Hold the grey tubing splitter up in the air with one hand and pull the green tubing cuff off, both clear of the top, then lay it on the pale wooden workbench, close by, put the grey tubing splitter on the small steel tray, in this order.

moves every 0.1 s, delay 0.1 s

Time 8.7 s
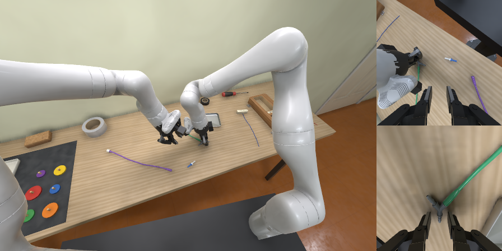C549 R523666366526597501494500600032e558538342 L488633346535593508449526418028e415520287

R500500500500500500500
R500500500
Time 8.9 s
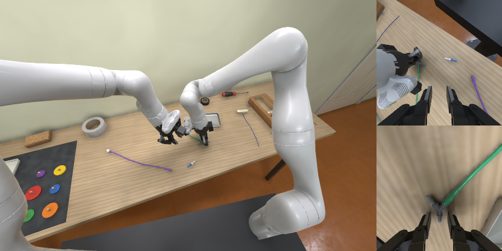C549 R523666366526597501494500600032e558538342 L488633346535593508449526418028e415520287

hold
hold
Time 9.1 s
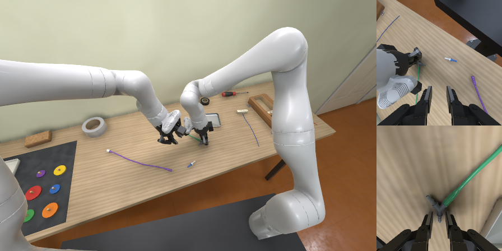C549 R523666366526597501494500600011e558538342 L488633346535593508449526418028e415520287

hold
hold
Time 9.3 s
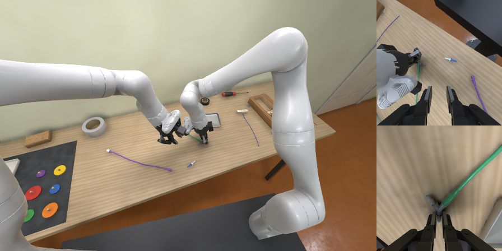C549 R523666366526597501494500600010e558538342 L488633346535593508449526418028e415520287

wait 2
R500493500
R500485500498500501500
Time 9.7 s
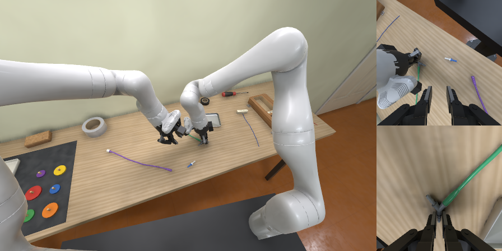C549 R523666365526597501494500600010e558537342 L488633346535593508449526418028e415520287

R500481501493500505500
R501483501487500508500
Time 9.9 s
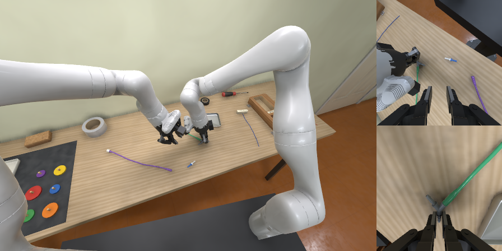C549 R523662365524597499494502600010e562536341 L488633346535593508449526418028e415520287

R502486501484500509500
R501488500483501509500
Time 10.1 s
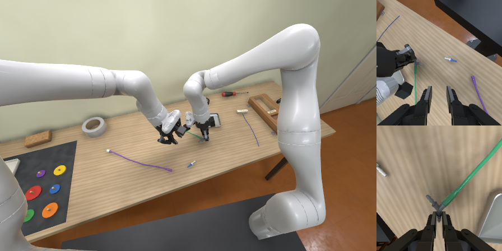C549 R524658366518598489493512599010e569538344 L488633346535593508449526418028e415520287

R502489500483501510500
R502489500483500510500
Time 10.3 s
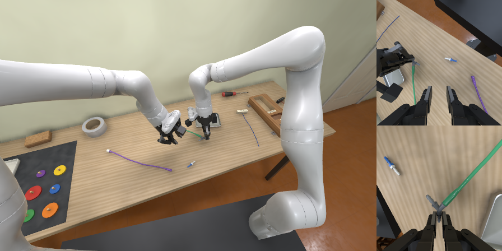C549 R524655366511597477492524597010e575541348 L488633346535593508449526418028e415520287

R501489501484500510500
R501489501484500509500
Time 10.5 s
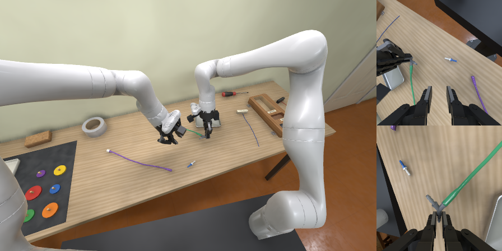C549 R524652366504594466490534593010e580545351 L488633346535593508449526418028e415520287

R502489500483500509500
R502489500483500509500
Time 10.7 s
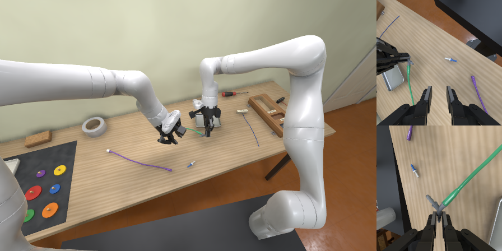C549 R525650366497589455487544589010e583551355 L488633346535593508449526418028e415520287

R501490500486501508500
R500493500490501506500e510521513 L501500500501500500500
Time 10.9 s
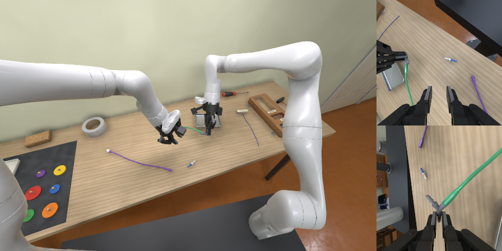C549 R525647366491583445484553583010e586556359 L488633346535593508449526418028e415520287

R500497500494500503500 L506502504504500498500
L511503510507500496500
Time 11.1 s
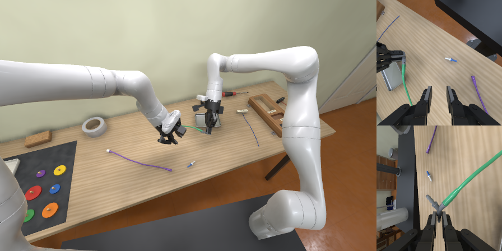C549 R525646366488579440482557580010e587559361 L488633346536593509450527418028e415520287

L515505515510500494500
L519506518512500492500
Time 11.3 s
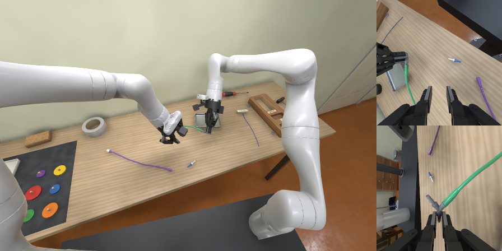C549 R525646366488579440482558579010e587559361 L490634348538592513450532419028e415520287

L520506519513500491500
L520505519513500492500
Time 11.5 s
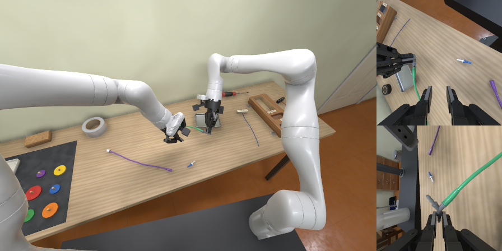C549 R525646366488579439482558579010e587559361 L496636353544587523453544424028e415521289

L520506518513500492500
L520506518513500492500
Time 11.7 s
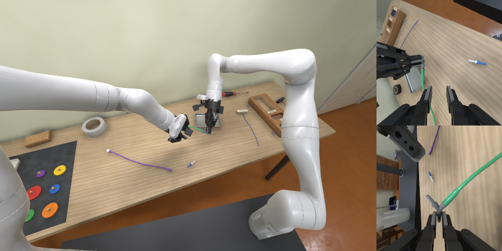C549 R525646366488579439482558579010e587559361 L500637357549581531456554428028e415523292

L518506517512500492500
L516503513511500493500
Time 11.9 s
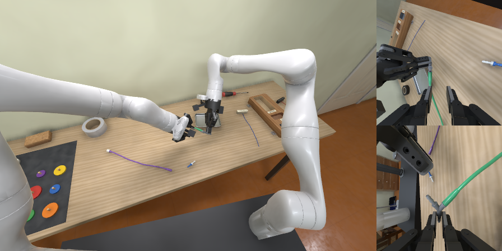C549 R525646366488579440482558579010e587559361 L504638361554575538459563434028e416526296

L510503509508500496500
L506501504504500498500
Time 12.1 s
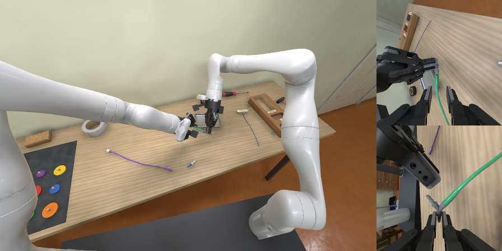C549 R525646366488579440482558579010e587559361 L507639364557570543462569439028e416527299

hold
L499500500
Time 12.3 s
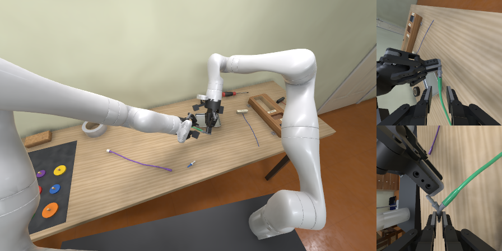C549 R525646366488579440482558579010e587559361 L508639364558568545463571440028e417527299

hold
hold
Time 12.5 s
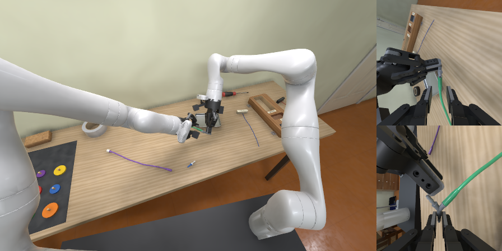C549 R525646366488579440482558579010e587559361 L508639364558568545463571440028e417527299

L504506504499500499500
L509512508498501499500
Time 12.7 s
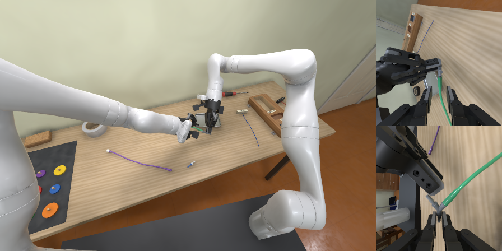C549 R525646366488579440482558579010e587559361 L509639365558568545463571440028e417527299

L509514508498501499500
L509509506499500499500
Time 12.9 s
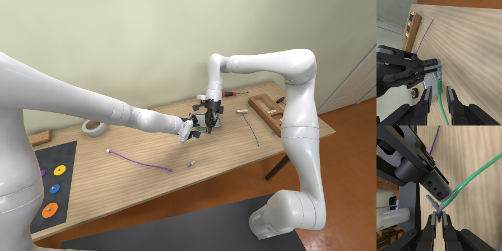C549 R525646366488579440482558579010e587559361 L511643367559568543463570439028e417531304

L507507504
L505505503
